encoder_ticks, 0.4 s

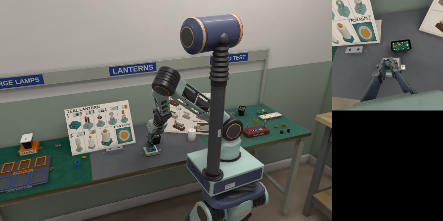R joints -87 46 -60 135 -50 -23 -89, 468 219 110, 58 10 -81, 17 -99 0, 13. Torso joints 377. Base. Camera -801 632 907, 84 -34 -42, -39 -92 -2
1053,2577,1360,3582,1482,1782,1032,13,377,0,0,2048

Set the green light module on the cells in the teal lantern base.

1055,2600,1364,3582,1502,1766,1028,9,377,0,0,2048
